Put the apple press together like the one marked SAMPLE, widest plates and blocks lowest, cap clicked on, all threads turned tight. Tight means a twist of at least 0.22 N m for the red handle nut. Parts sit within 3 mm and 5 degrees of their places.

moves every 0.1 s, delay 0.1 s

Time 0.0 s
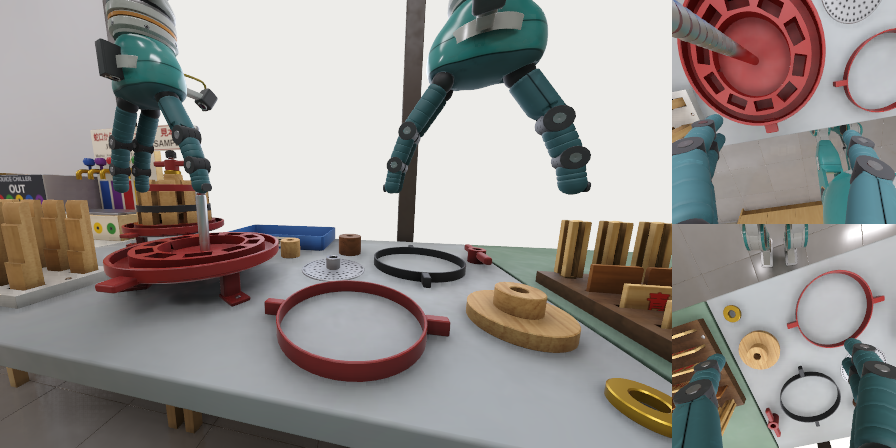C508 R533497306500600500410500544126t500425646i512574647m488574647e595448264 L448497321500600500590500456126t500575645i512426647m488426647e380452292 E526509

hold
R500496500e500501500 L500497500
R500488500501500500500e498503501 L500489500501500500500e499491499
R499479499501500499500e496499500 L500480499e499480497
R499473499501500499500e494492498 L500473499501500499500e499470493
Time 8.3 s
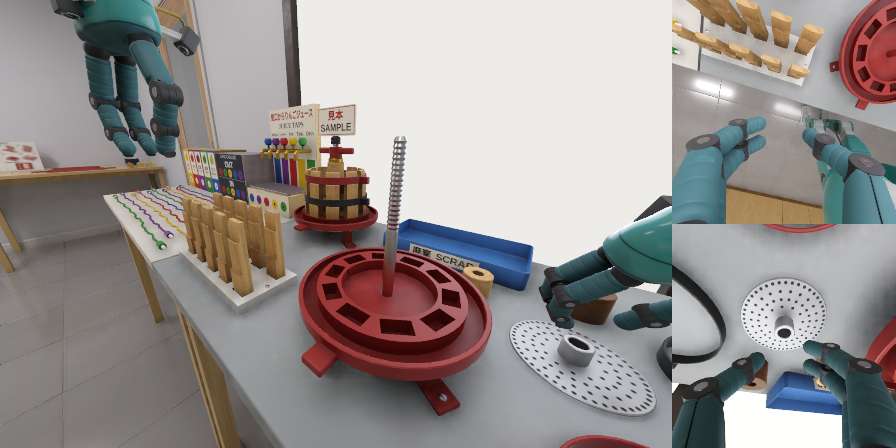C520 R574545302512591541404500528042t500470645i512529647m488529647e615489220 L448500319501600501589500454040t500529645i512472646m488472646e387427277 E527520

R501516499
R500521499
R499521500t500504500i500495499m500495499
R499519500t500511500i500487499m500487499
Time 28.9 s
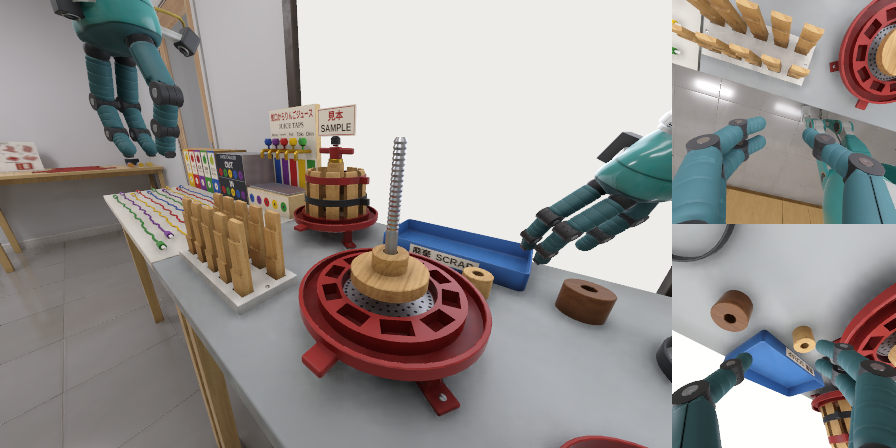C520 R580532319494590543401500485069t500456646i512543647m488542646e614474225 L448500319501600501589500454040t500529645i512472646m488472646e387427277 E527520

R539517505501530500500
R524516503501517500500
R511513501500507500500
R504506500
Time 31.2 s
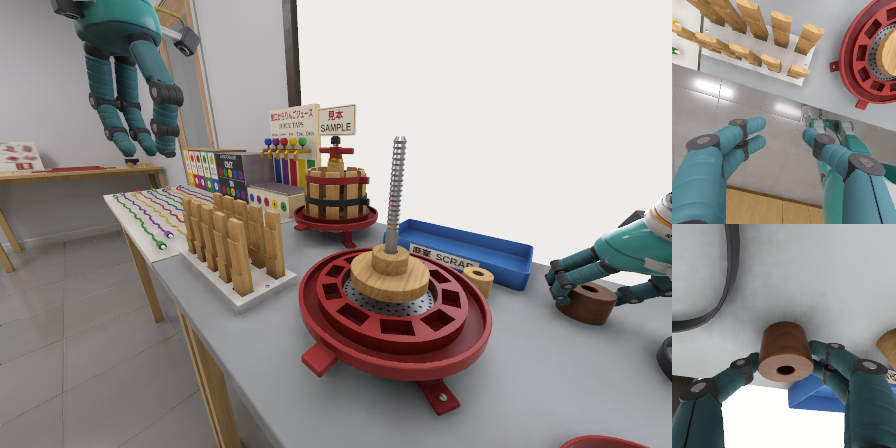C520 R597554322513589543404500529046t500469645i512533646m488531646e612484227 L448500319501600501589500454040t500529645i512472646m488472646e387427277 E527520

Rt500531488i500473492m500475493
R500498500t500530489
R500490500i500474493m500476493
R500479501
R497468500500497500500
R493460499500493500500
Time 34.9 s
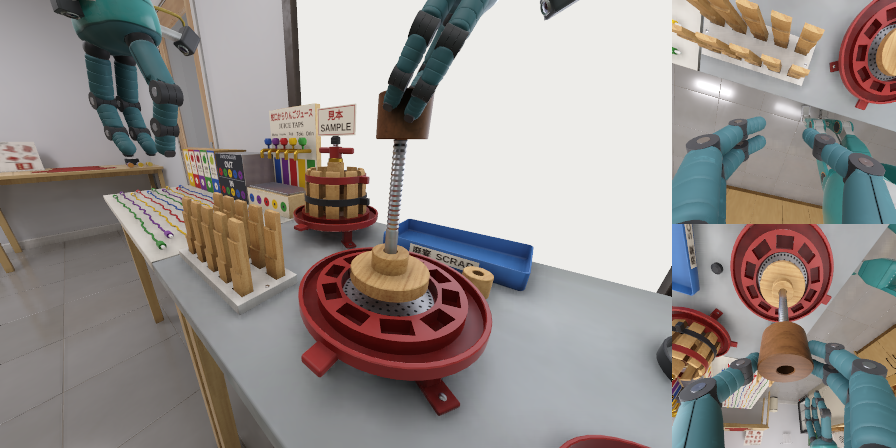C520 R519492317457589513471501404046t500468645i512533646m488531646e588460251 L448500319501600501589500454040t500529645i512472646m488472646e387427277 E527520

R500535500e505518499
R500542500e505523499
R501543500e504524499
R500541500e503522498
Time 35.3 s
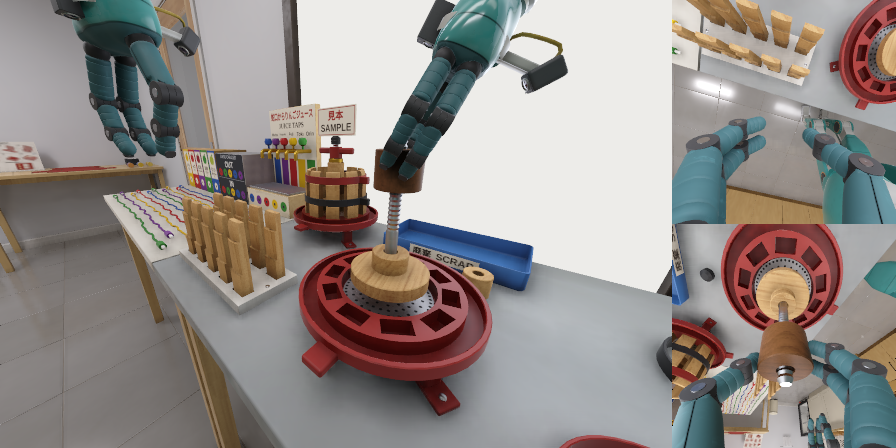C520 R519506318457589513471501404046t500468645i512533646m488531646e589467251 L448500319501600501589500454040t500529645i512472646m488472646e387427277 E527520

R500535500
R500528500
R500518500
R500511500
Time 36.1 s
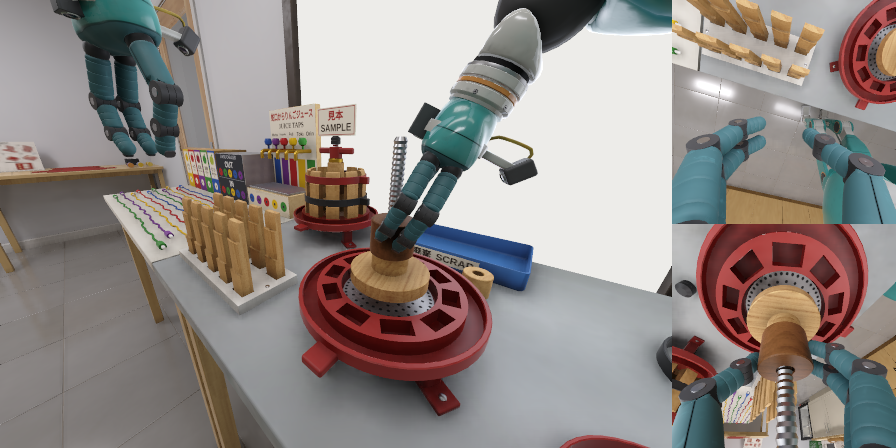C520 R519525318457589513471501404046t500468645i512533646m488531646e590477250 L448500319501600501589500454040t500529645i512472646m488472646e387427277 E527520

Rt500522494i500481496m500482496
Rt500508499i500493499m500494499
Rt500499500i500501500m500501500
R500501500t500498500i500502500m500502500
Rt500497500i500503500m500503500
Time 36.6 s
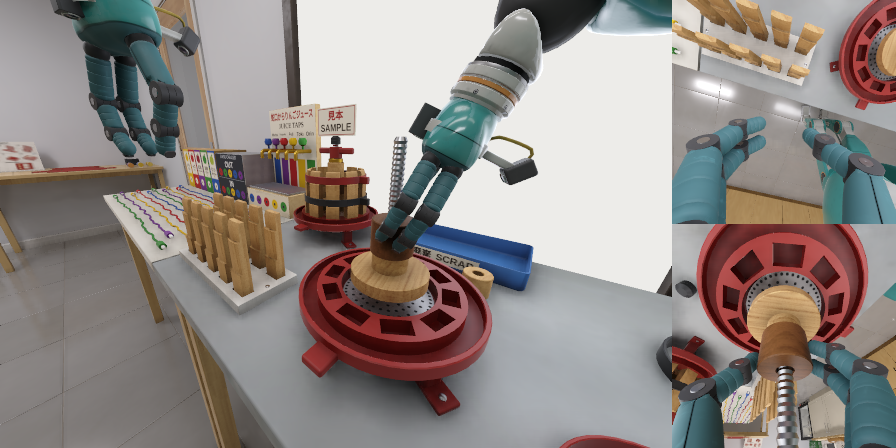C520 R519525318457589513471501404050t500466645i512534646m488533646e590477250 L448500319501600501589500454040t500529645i512472646m488472646e387427277 E527520

Rt500497500i500504500m500504500
Rt500494500i500506500m500506500
Ri500504500
hold
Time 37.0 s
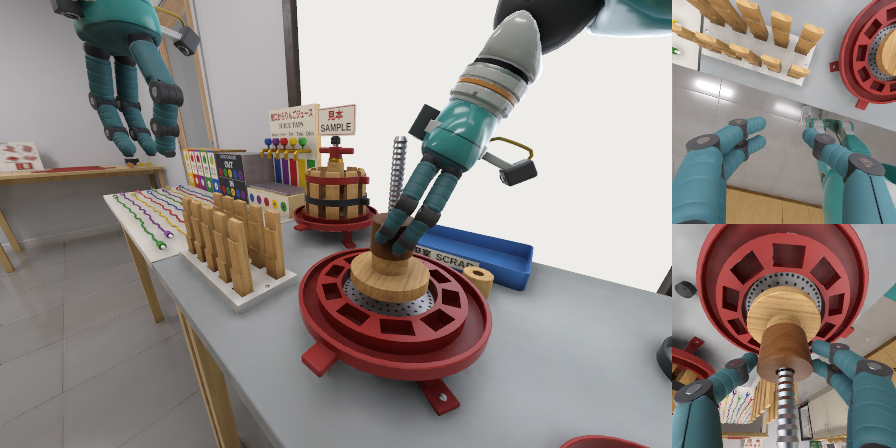C520 R519525318457589513471501404059t500461645i512539646m488537646e590477250 L448500319501600501589500454040t500529645i512472646m488472646e387427277 E527520

hold
R501498500
R504490499
R508481497
R516473495
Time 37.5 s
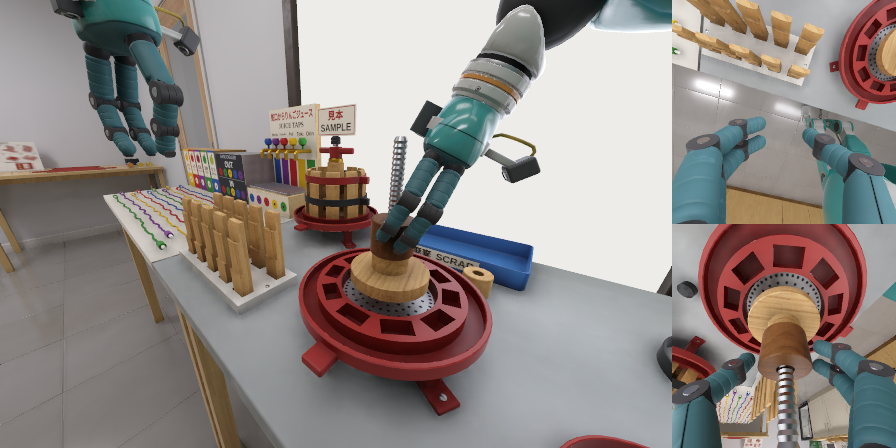C520 R521522317457589514471501404063t500459645i512540646m488539646e591475250 L448500319501600501589500454040t500529645i512472646m488472646e387427277 E527520

R526470491500501500500t500504500i500496500m500496500
R534473480497506497500t500505500i500495500m500495500e525479480
R538478470494513494500t500505500i500495500e528475474
R538486461492520491500t500505500i500495500m500495500e528476470
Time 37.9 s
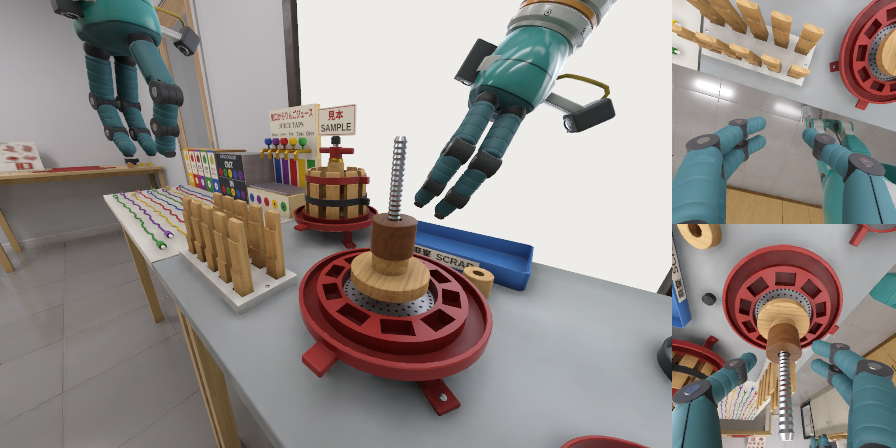C520 R533510311461591514465499406056t500463645i512536646m488536646e601466241 L448500319501600501589500454040t500529645i512472646m488472646e387427277 E527520

R537493455490524488500t500505500i500495500m500495500e525477469
R537497452489526487500i500497500m500498500e521478470
R537497452489526488500t500512498i500490499m500491499e518479470
R537498453489526488500t500504500i500497500m500497500
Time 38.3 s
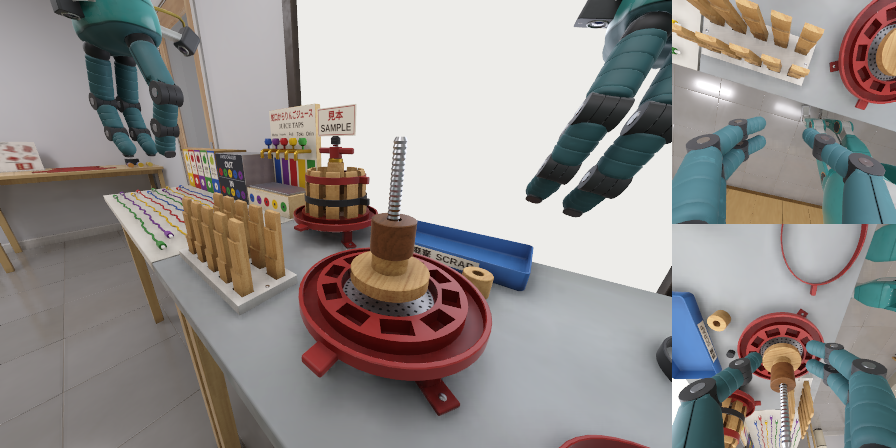C520 R548507294479597512437496422047t500468645i512532647m488532646e609459231 L448500319501600501589500454040t500529645i512472646m488472646e387427277 E527520

R534500457489525488500t500498500i500501500m500500501
R525505468492518491500t500495501m500503501
R516510481495510495500i500502500
R507508491497504497500
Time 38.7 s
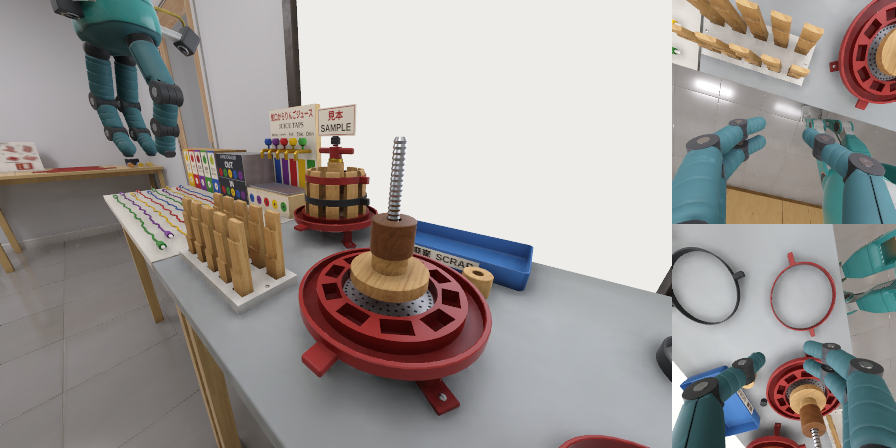C520 R562508275498600503414500449043t500470645i512530646m488530647e615453220 L448500319501600501589500454040t500529645i512472646m488472646e387427277 E527520

hold
hold
R500500501
hold
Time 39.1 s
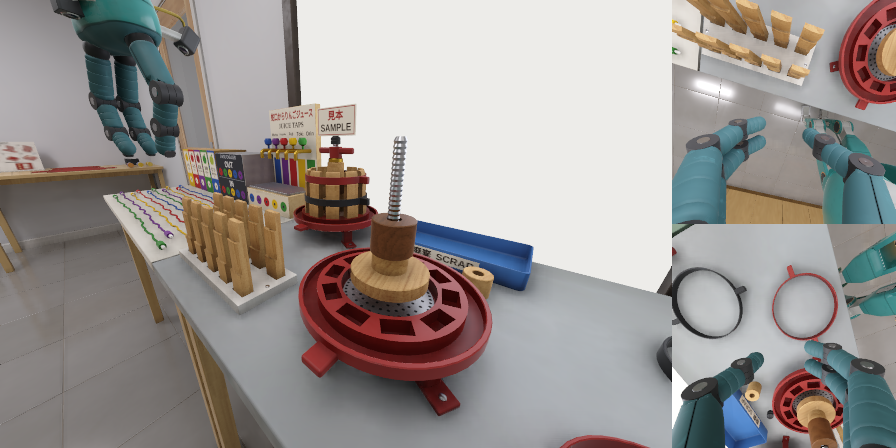C520 R564509273501600501412501452044t500469645i512530646m488530647e616453219 L448500319501600501589500454040t500529645i512472646m488472646e387427277 E527520

L500500501
L498500502500501500500
L496499503501502499500
L493498505501502498500e491505496
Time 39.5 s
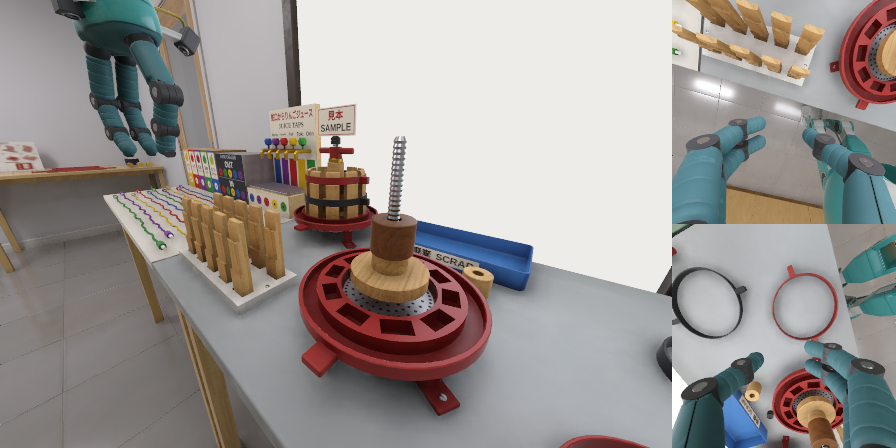C520 R564510273500600500412501452044t500469645i512530646m488530647e616454219 L448500319501600501589500454040t500529645i512472646m488472646e387427277 E527520

L492497507501503498500e491505496
L491497509501505497500e490508497
L489499510502506497500e489510497
L488500511502507497500e488513498
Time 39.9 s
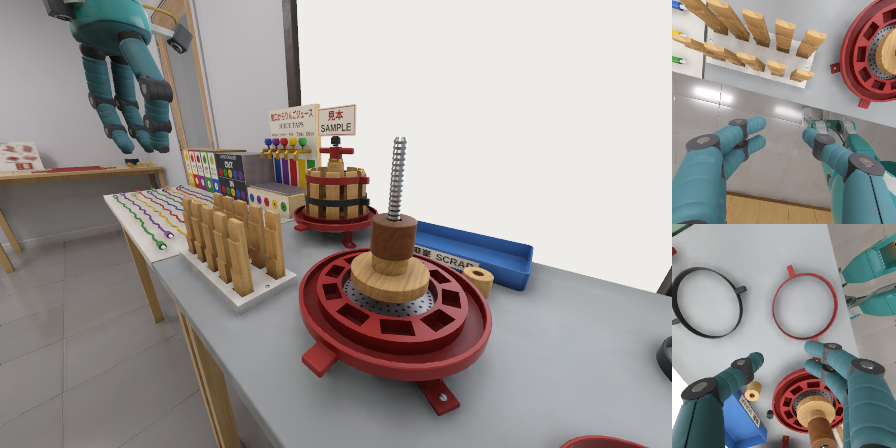C520 R564510273500600501412501452044t500469645i512530646m488530647e616454219 L445498322504600502586497449040t500529645i512472646m488472646e383430276 E527520

L489500511502508497500e488515499
L489502511501509496500e488517500
L491504511501511496500e488519502
L493506512502512496500e490521504
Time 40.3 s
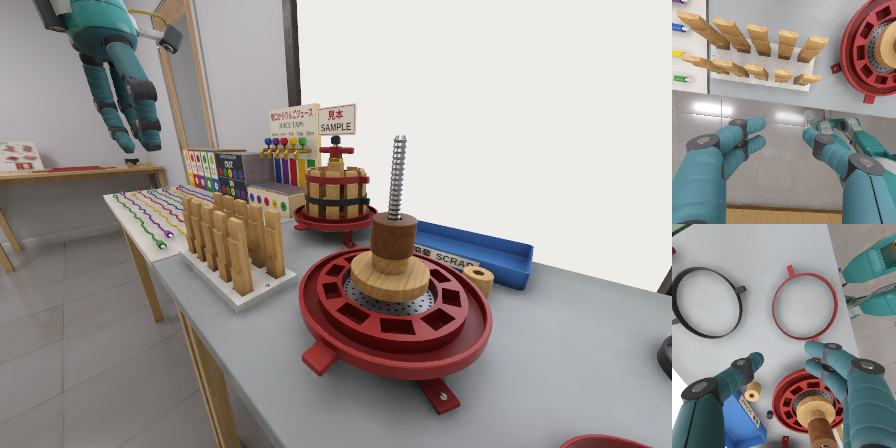C520 R564509273500600500412500452044t500469645i512530646m488530647e616453219 L440498327510599504579494439040t500529645i512472646m488472646e378437275 E527520

L494509511501514496500e492522506
L498511511501516496500e494524509
L503511512501517496500e497524514
L508512511501519497500e501523516
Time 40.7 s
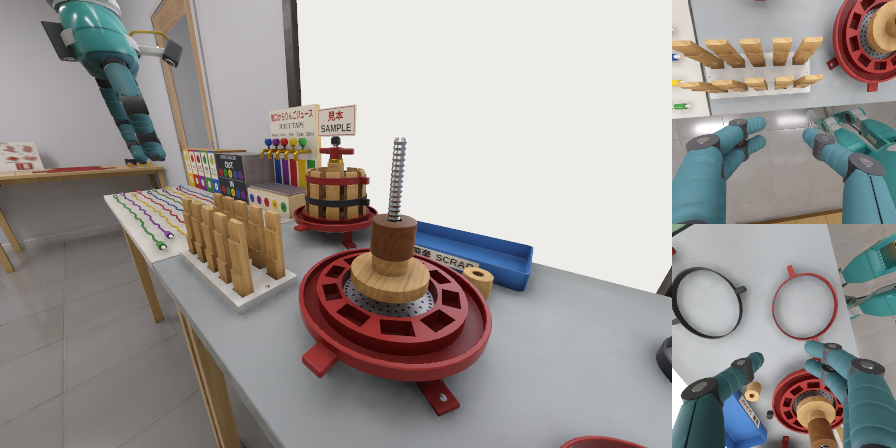C520 R564510273500600500412500452044t500469645i512530646m488530647e616454219 L438503333518598502562490422040t500529645i512472646m488472646e374449279 E527520

L513513511502523497500e504525519
L517515510502523498500e508522521
L519513509502523498500e511517521
Re500497499 L522510509502524499500e515515522
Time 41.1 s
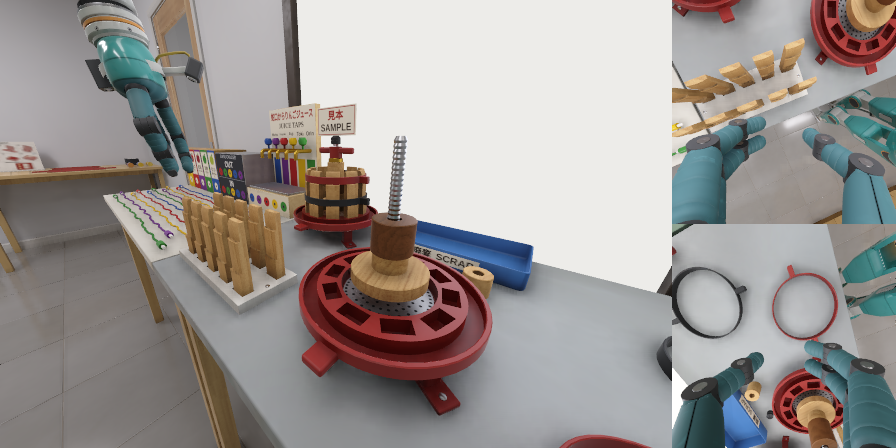C520 R564509273500600500412501452044t500469645i512530646m488530647e616454219 L443508337522598498537490408040t500529645i512472646m488472646e376457286 E527520

L525510508502524500500e518512523
L526506507504524501500e521505522
L526508505503524502500e522506522
L526504506504524503500e524502521
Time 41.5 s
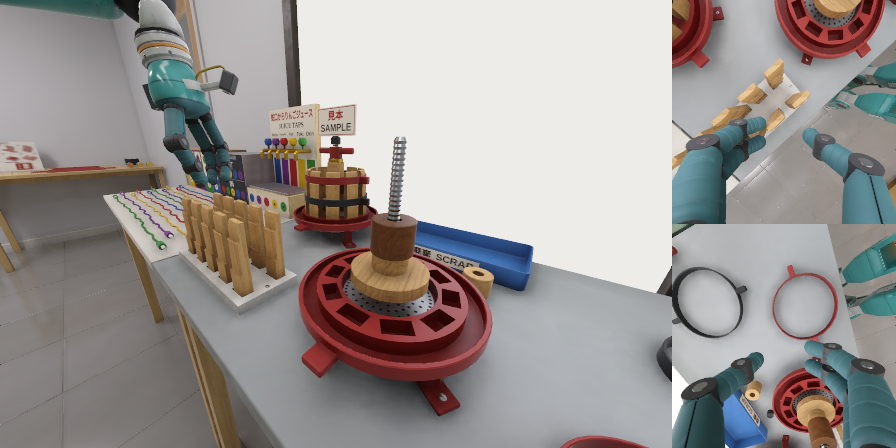C520 R564510273501600501412501452044t500469645i512530646m488530647e616453219 L453512340520598494501494400040t500529645i512472646m488472646e384462296 E527520

L525502505504523504500e524499519
L523499504504522504500e523495516
L521500503504520504500e522494514
L519497503504518504500e521493512
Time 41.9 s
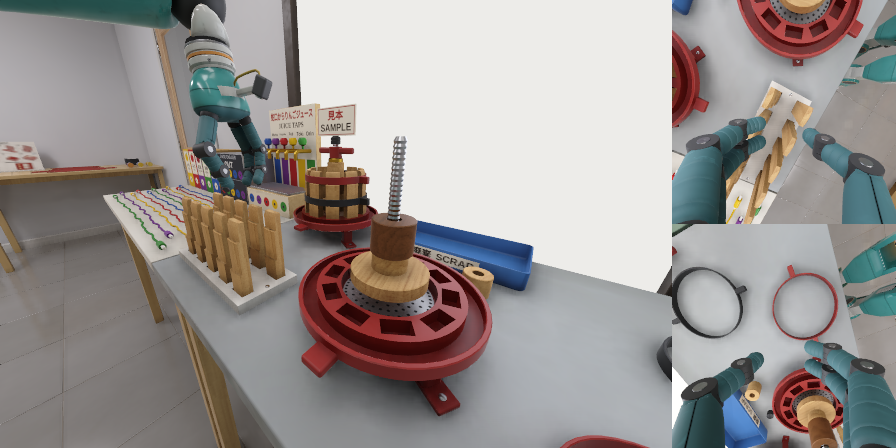C520 R564509273500600500412501452044t500469645i512530646m488530647e616453219 L464513342513599494466498406040t500529645i512472646m488472646e394462304 E527520

L517496503504517504500e520492510
L514497503503515504500e518492508
L512496503503512504500e516492507
L509497502503509504500e513493505
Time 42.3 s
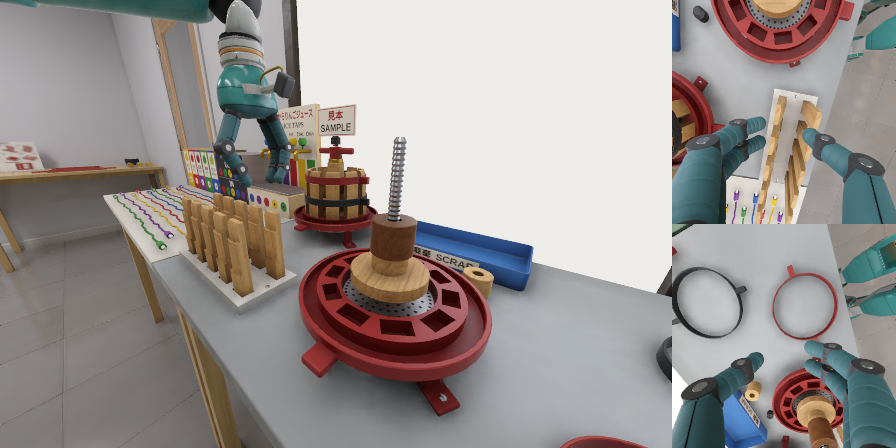C520 R564510273501600501412501452044t500469645i512530646m488530647e615453218 L471512343505600497443500418040t500529645i512472646m488472646e403459309 E527520

L507497502502507503500e510495504
L505496501502505501500e506495502
L502500500500503501500
hold
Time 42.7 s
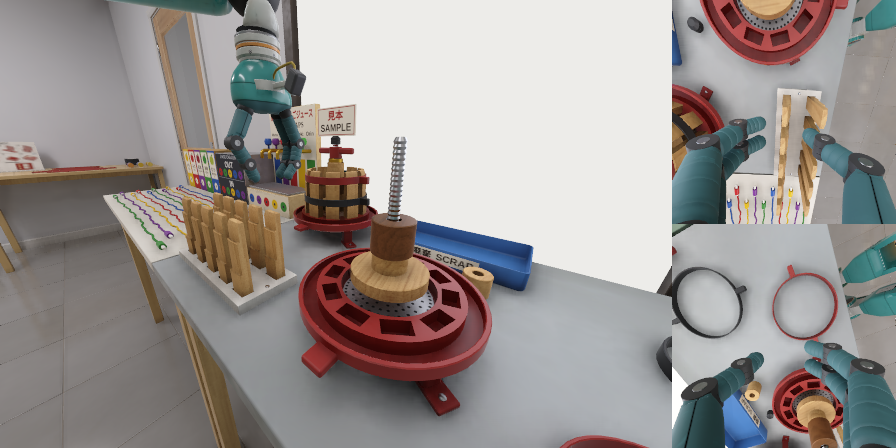C520 R564510273500600500412500452044t500469645i512530646m488530647e616453219 L475511344500600500434500425040t500529645i512472646m488472646e408456311 E527520

L500500500500500500500
hold
hold
L499511500t500495500i500504500m500504500
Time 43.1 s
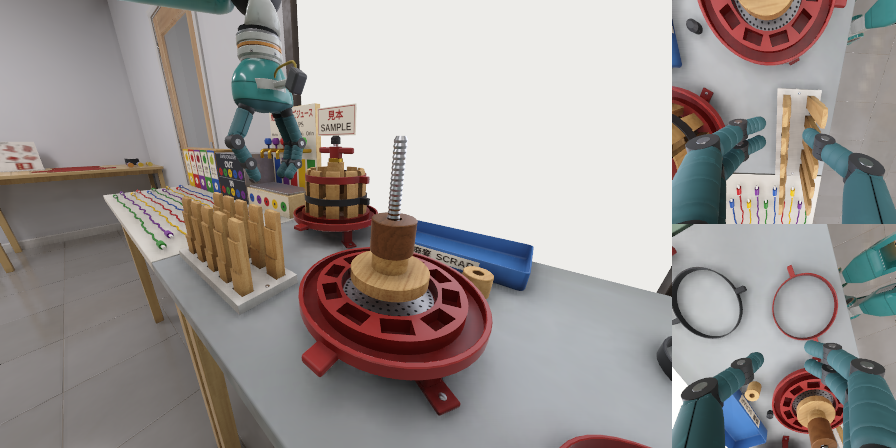C520 R564509273500600500412501452044t500469645i512530646m488530647e616453219 L475511344500600500434500425040t500529645i512472646m488472646e408456311 E527520

L499522500
L500527500i500504500m500504500
L500524500t500495500i500504500m500504500
L500514500t500499500i500499500m500499500
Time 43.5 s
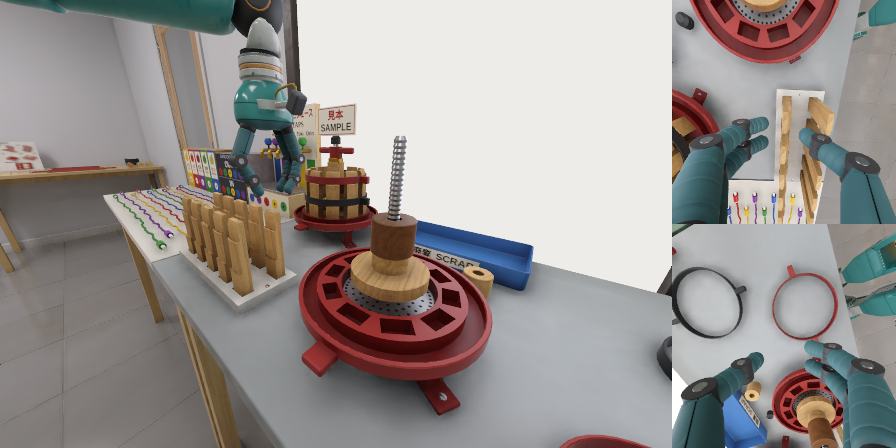C520 R564509273500600500412501452044t500469645i512530646m488530647e616453219 L474520344500600500434500425031t500524645i512476646m488476646e408460311 E527520

L500504500t500492498i500505499m500505499
Lt500499500i500503500m500503500
Lt500494498i500505499m500505499
Lt500502501i500501501m500501501
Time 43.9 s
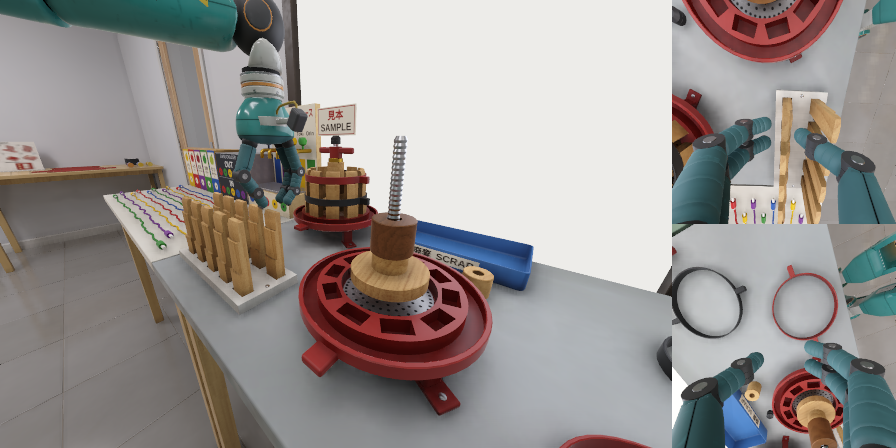C520 R564509273500600501412501452044t500469645i512530646m488530647e616453219 L474522344500600500434500425023t500519644i512479646m488479646e407460311 E527520

Lt500496499i500503499m500503499
Lt500503502i500499501m500499501
Lt500502501
Lt500503501
hold
L500502500t500496500i500504500m500504500
L498509500500499500500t500495500i500505500m500505500
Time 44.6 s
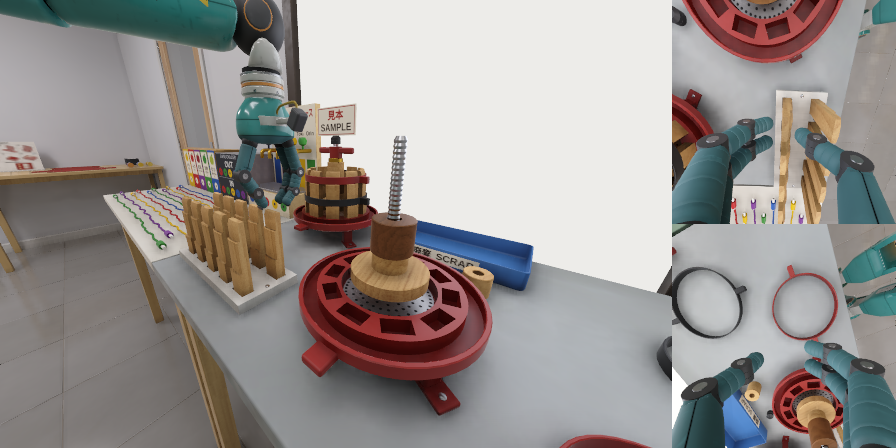C520 R564509273500600500412501452044t500469645i512530646m488530647e616453219 L474522344500600500434500425023t500521645i512480647m488480647e407460311 E527520

L497517500t500495500i500505500m500505500
L497520500t500495500i500505500m500505500
L499518500t500495500i500505500m500505500
L500510500t500495500i500505500m500505500
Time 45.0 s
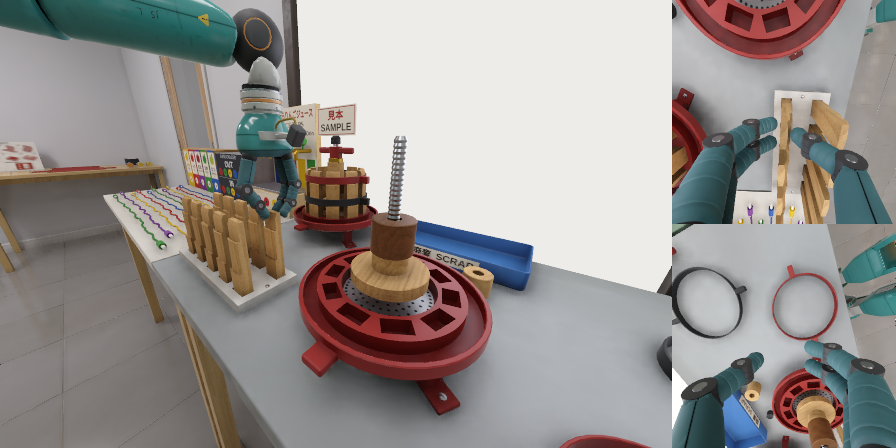C520 R564509273500600500412501452044t500469645i512530646m488530647e616453219 L473528344500600500434500425013t500515645i512485647m488485647e407462311 E527520

Lt500499500i500501500m500501500
Lt500488494i500510496m500510496
Lt500476487i500519491m500519491
L500499500t500469480i500525486m500525486
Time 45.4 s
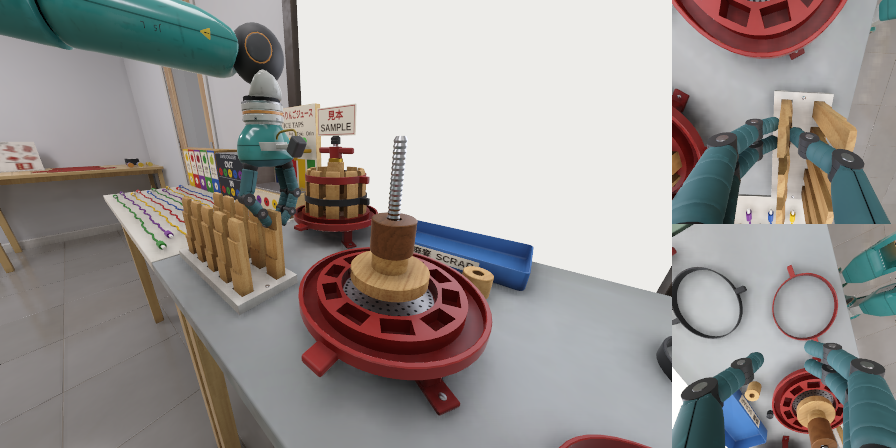C520 R564509273500600500412501452044t500469645i512530646m488530647e616453219 L473530344500600500434500425007t500512645i512488647m488488647e407464311 E527520

L500490500
L501478500t500470481i500525487m500525487
L507467500501495500500
L515460500501488500500
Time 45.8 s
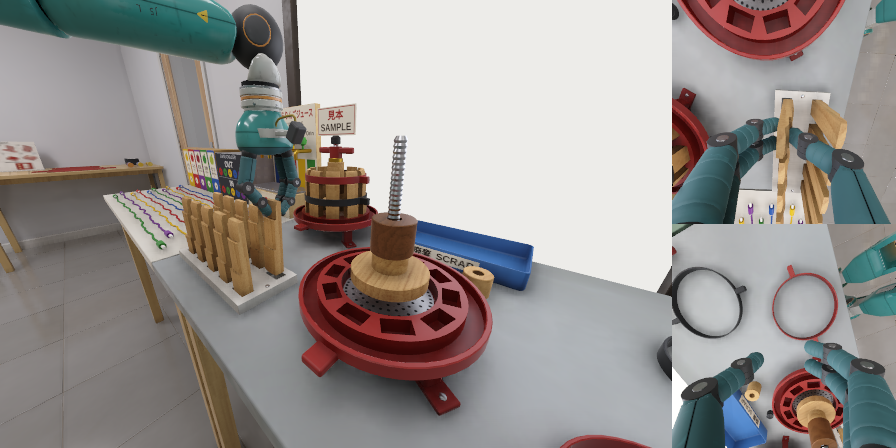C520 R564509273500600500412501452044t500469645i512530646m488530647e616453219 L474524344500600500435500424005t500511644i512489646m488489646e407462311 E527520

L530461499500481500500e525484507
L543468499500475500500e538486511
L553479499500469500500e548491512
L557489499501464500500
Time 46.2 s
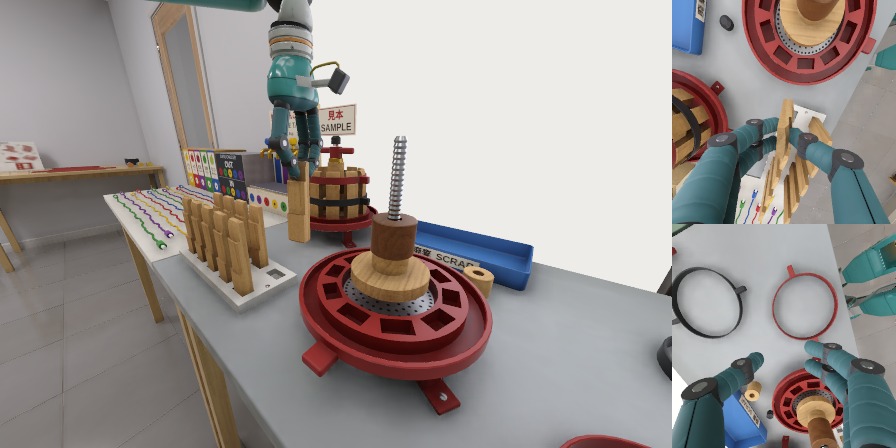C520 R564509273500600500412501452044t500469645i512530646m488530647e616453219 L492508344500600500468500405005t500511644i512489646m488489646e423455315 E527520

L560494499501463500500
L559498498501465500500
L559499497501465500500
L559499494502465499500
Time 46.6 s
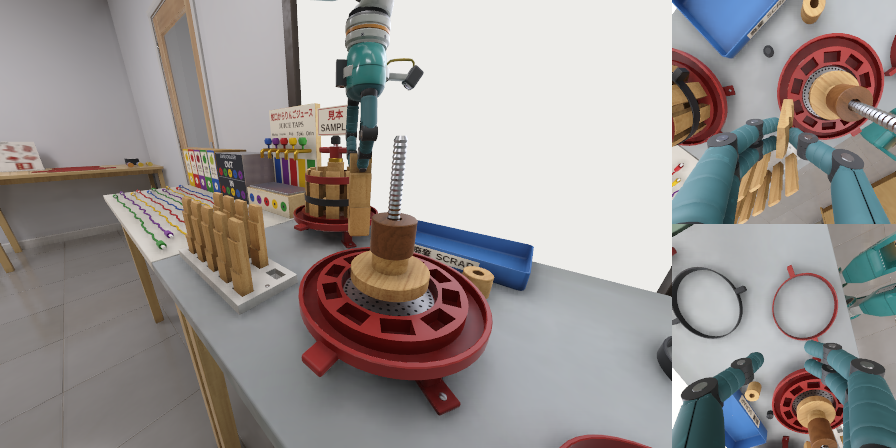C520 R564509273501600500412501452044t500469645i512530646m488530647e616453219 L518506343499600501522501402005t500511644i512489646m488489646e448454317 E527520

L556500485502468499500
L552500476501471500500
L541501463501470500500
L528503453501469500500
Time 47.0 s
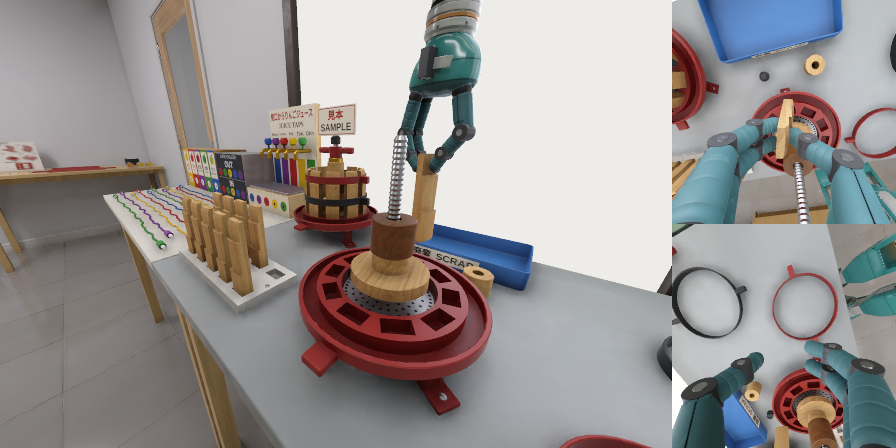C520 R564509273500600500412501452044t500469645i512530646m488530647e615453219 L540507332498600502564503423005t500511644i512489646m488489646e469454311 E527520

L507507450501468500500
L489511453500468500500
L484515466500477500500
L489516480500487500500e489501504
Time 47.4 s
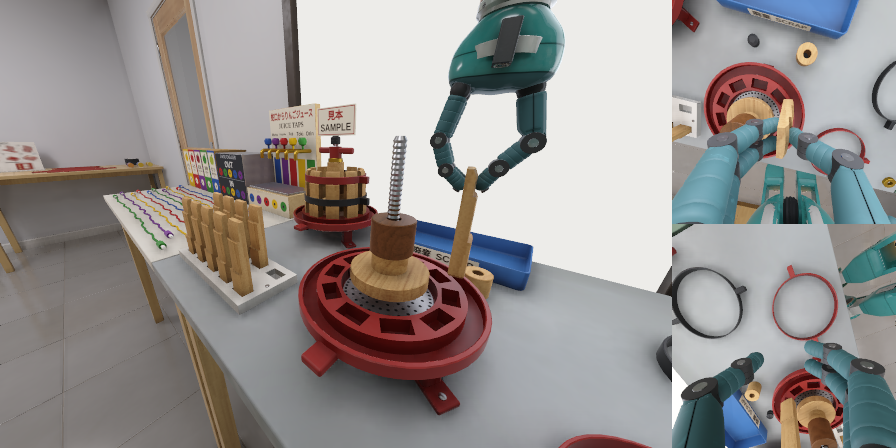C520 R564509273500600500412501452044t500469645i512530646m488530647e616453219 L540510314497600502589503454005t500511644i512489646m488489646e468453312 E527520

L495510492
hold
L499500500499500500500
hold
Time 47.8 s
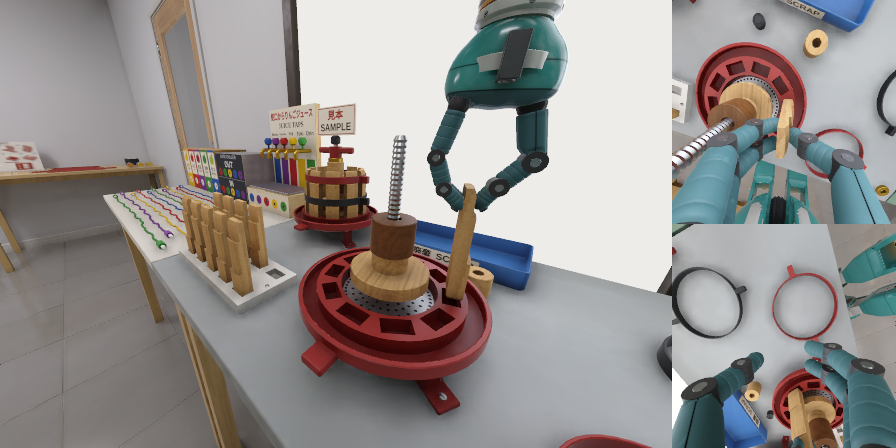C520 R564509273500600500412501452044t500469645i512530646m488530647e616453219 L538514311497600502592503460005t500511644i512489646m488489646e465454313 E527520

hold
hold
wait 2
L498501498500499500500
L497502497
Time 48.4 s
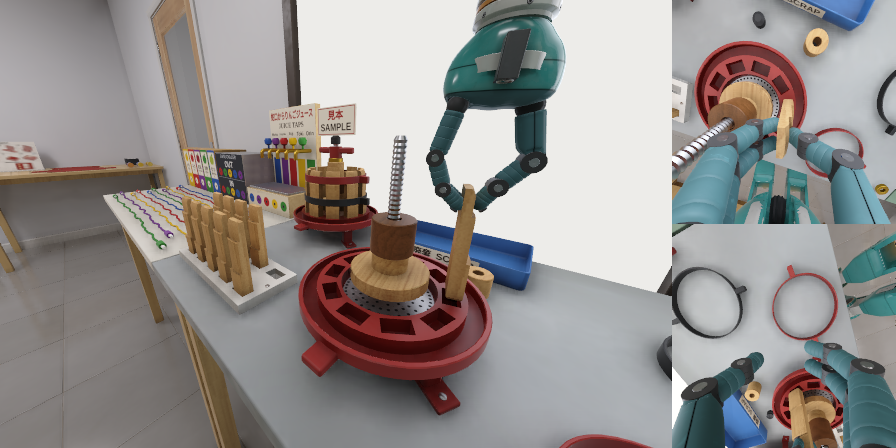C520 R564509273500600500412501452044t500469645i512530646m488530647e616453219 L538514311497600501592503461005t500511644i512489646m488489646e465454313 E527520

L498504499
L500505500
L500505500
L500505500
